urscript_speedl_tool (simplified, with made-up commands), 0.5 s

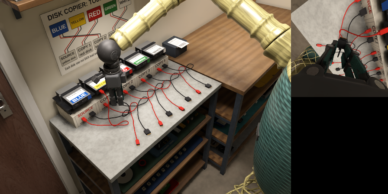R -170 696 802, -1 100 -1, -3 1 100, 23. Camera 861, -5 65 76, 100 7 0

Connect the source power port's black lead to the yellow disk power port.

speedl(in_tool([0.038, 0.158, 0.018, -0.01, 0.00, 1.43]), a=5)
rq_move(255)
